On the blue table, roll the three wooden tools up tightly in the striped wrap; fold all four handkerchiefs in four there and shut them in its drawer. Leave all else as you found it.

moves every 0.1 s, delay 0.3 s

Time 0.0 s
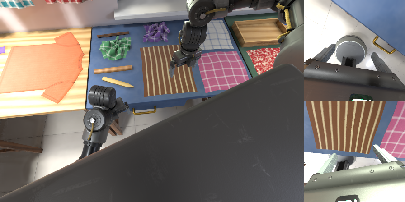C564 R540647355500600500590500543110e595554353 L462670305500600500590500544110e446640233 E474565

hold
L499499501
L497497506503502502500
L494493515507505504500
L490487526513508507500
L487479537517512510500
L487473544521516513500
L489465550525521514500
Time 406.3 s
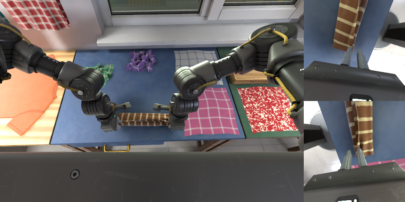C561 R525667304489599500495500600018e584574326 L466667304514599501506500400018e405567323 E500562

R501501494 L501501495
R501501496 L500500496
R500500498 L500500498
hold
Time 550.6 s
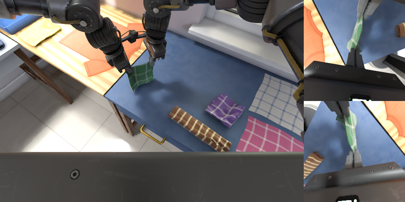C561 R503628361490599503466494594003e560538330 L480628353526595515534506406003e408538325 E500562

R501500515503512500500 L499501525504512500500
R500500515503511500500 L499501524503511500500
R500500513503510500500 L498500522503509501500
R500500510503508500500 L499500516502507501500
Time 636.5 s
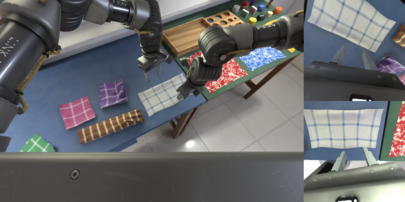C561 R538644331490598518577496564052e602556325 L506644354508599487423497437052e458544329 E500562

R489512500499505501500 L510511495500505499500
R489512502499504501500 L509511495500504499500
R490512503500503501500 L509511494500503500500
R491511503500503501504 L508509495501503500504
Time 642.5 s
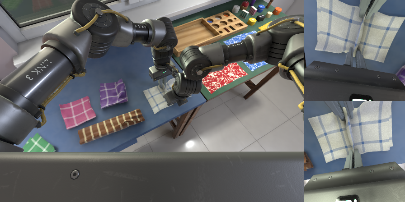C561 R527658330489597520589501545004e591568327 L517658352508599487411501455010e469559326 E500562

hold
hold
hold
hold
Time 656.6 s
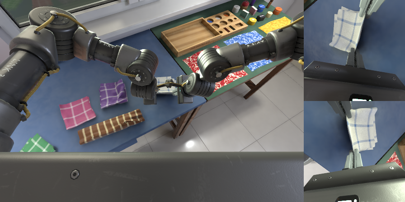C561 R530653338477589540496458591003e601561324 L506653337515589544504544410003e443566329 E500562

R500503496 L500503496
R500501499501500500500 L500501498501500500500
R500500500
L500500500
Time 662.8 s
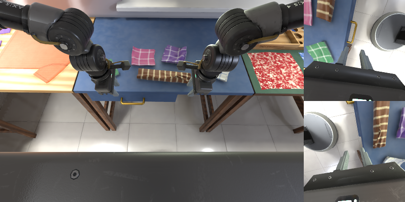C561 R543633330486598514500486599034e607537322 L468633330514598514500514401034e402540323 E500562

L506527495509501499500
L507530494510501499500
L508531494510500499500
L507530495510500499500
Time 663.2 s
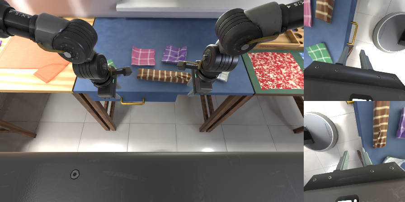C561 R543633330486598514500486599034e607537322 L469638329515597520500520402031e404545324 E500562

L507529496510501499500e512532500
L506528497510501499500
L506526498509500499497
L506524502508500499500
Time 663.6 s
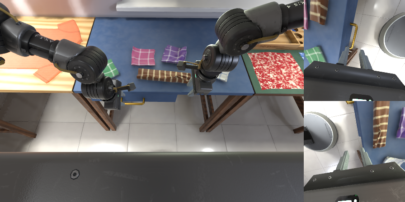C561 R543633330486598514500486599034e607537322 L472650327516593532499533406031e409558326 E500562

L505522505508500499497
L504523509508500500500
L504522511507500500500
L504520513506500500500
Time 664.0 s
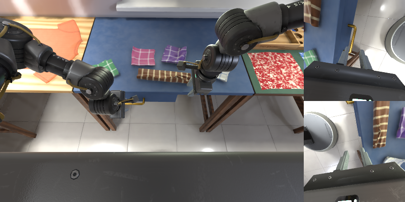C561 R543633330486598514500486599034e607537322 L474661326518588543499544410031e411570324 E500562

L503517512506500499500
L503514510505501499500
L502510509504501500500
L501505506
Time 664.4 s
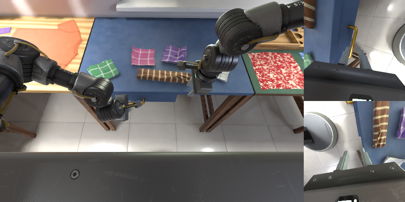C561 R543633330486598514500486599034e607537322 L476670331517584552499553415028e409580321 E500562

L501502502
hold
hold
hold
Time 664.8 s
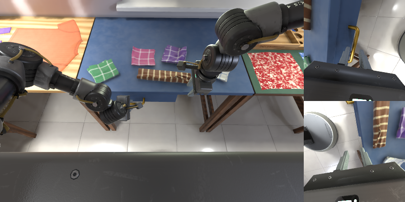C561 R543633330486598514500486599034e607537322 L477674334518581556499557418028e409583320 E500562

L501503502
L502507505
L503511508e501507498
L503512509e499511495
L502512509e498512494
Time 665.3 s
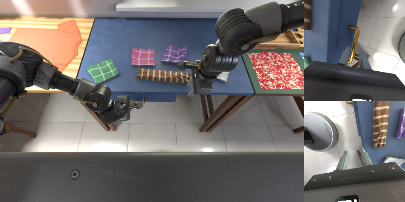C561 R543633330486598514500486599034e607537322 L477675335518581556499557418028e409583320 E500562

L502510509501500499497e499509495
L502508507
L502506505500500500500
hold
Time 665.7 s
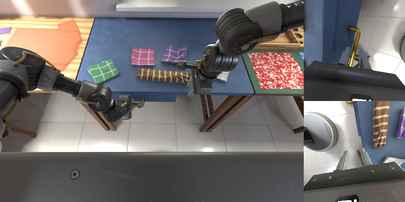C561 R543633330486598514500486599034e607537322 L478679338518581556498557418028e409587318 E500562

hold
hold
L499500500500500500491
hold
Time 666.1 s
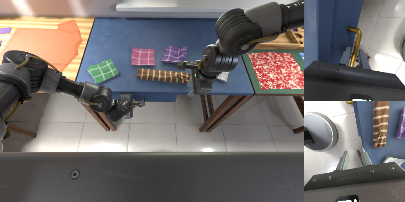C561 R543633330486598514500486599034e607537322 L479682340518581556499557418025e410588318 E500562

L500500500500500500497
hold
L500500500500500500494
hold
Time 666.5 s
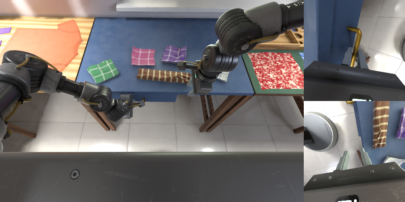C561 R543633330486598514500486599034e607537322 L479682340518581556499557418016e410588318 E500562

hold
hold
L500500497500500500495
L500500494
L500500491
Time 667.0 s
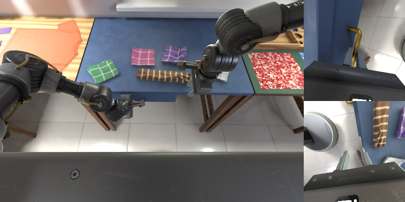C561 R543633330486598514500486599034e607537322 L479682340518581556499557418012e410588318 E500562

L500500489499500500500
L500500487
L500500487498500500500
L500500486497500500500
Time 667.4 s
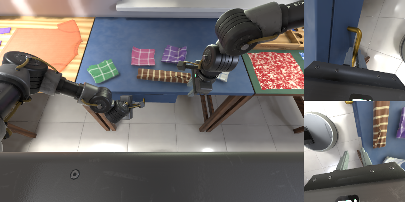C561 R543633329486598514500486599034e607537322 L479682338518581556499557418012e409589317 E500562

L500500485
L500500483496501500500
L500500482495501500500
L500500481494500500500e499503498
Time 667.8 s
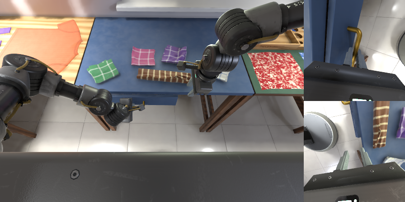C561 R543633329486598514500486599034e607537322 L479682334518582554500555417012e409590316 E500562

L499500480495500500500
L500500481495500500500
L500501480494501500500
L500501479493501500500
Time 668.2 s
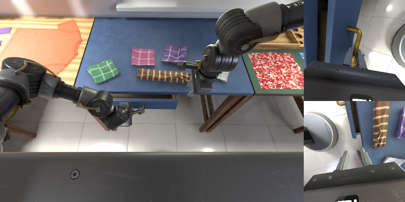C561 R543633330486598514500486599034e607537322 L479682327518585550500550414012e408592315 E500562

L500501477493500500500
L500501476493500501500
L500501476493500501500
L500501476493501500500e506502501
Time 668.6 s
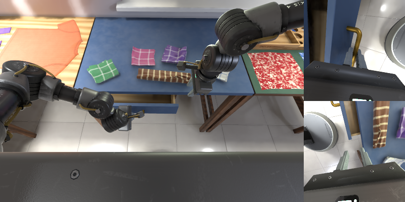C561 R543633330486598514500486599034e607537322 L478682320518588543500544410012e407594314 E500562

L500501477493501500500e505501502
L500501480494501500500
L500501484495500500500
L500501490
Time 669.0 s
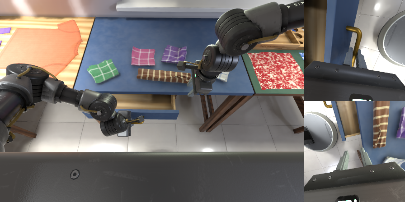C561 R543633330486598514500486599034e607537322 L478682311518592536499536407012e409596313 E500562

hold
L500501498499501500500
L500501499
hold
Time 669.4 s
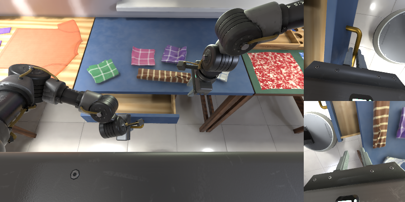C561 R543633330486598514500486599034e607537322 L478682307518593531500532405012e410596313 E500562

hold
L500501495498500501500
L500501491497500501500
L500501487496501500500
L500501485495501500500
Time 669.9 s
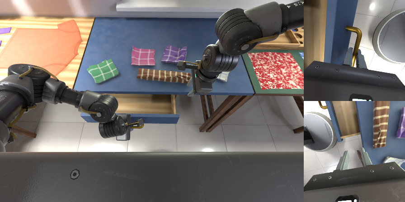C561 R543633330486598514500486599034e607537322 L478682306518593531499531405012e409596313 E500562

L500501484495501500500
L500501483495500500500
L500501482494500500500
L500501481494500501500
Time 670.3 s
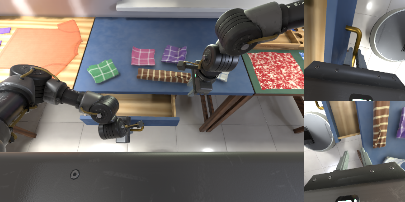C561 R543633330486598514500486599034e607537322 L478682302518595526499526404012e410597313 E500562

L500501481494501501500
L500501482494501500500
L500501482494501500500
L500501483494500500500
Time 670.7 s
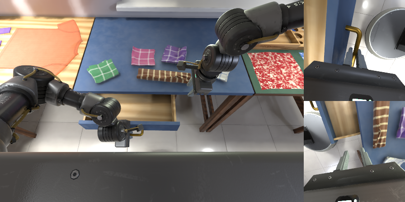C561 R543633330486598514500486599034e607537322 L478682296517597520500520402012e412598313 E500562

L500501484495500500500e505500502
L501501487496501500500e504499502
L501501489496501500500e503500500
L501501491
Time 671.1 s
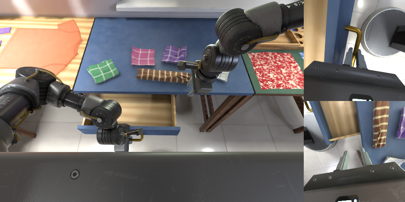C561 R543633330486598514500486599034e607537322 L478682289517598513499513401012e413599312 E500562

L501501494
hold
hold
hold
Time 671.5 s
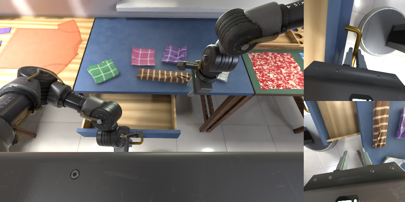C561 R543633330486598514500486599034e607537322 L478682286518598509499510400012e414599313 E500562

L501501496498500500506
L501501494
L501501492498500500500
L501501491498501500500
L501501490
L501501489498501500500
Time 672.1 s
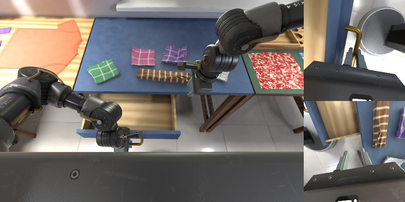C561 R543633330486598514500486599034e607537322 L478682285517598508499508400012e414599313 E500562

L501501489497500500500
L501501489
L501501489497501500500
L501501489
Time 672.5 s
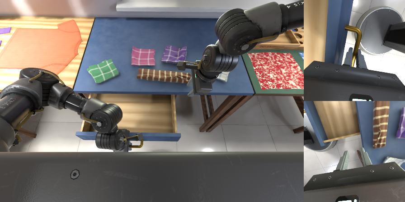C561 R543633330486598514500486599034e607537322 L478682282517598506499507400012e415600312 E500562

L501500489497501500500
L501500490
L501500491498500500500
L501501492
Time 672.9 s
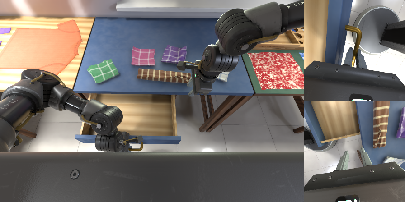C561 R543633330486598514500486599034e607537322 L478683278518598503499503400012e415601312 E500562

L501501493498501500500
L501501494
hold
hold
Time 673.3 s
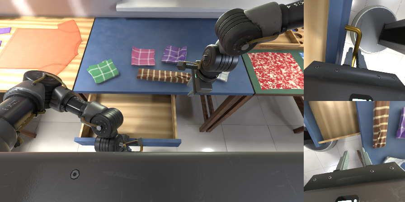C561 R543633330486598514500486599034e607537322 L478683275517598501499501400012e416602311 E500562

hold
L501501496499500500500
L501501493
L501500490498500500500
L501500490
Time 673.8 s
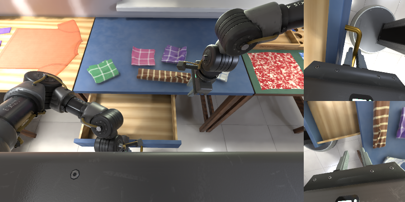C561 R543633330486598514500486599034e607537322 L478683274517598500499500400012e416603311 E500562

L501500489497501500500
L501500488
L501500489498501500500
L501501489498500500500
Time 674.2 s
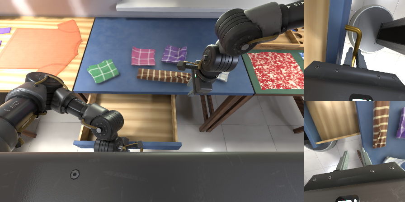C561 R543633330486598514500486599034e607537322 L478682271517598499499499400012e417603311 E500562

L501501491
L501501493498501500500
L501500496
hold
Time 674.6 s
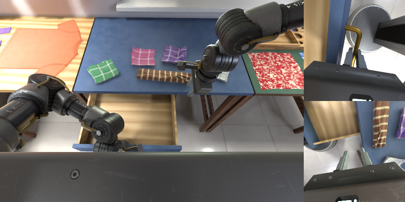C561 R543633330486598514500486599034e607537322 L478683268517598496499496400012e418605310 E500562

hold
hold
L501500496
L501500493499500500500
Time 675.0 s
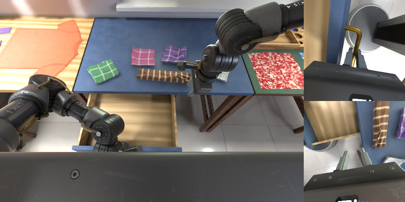C561 R543633329486598514500486599034e607537322 L478682266517598495499495400012e418605310 E500562

L501500490498500500500
L501500490
L501500489498501500500
L501500489497501500500
L501500488
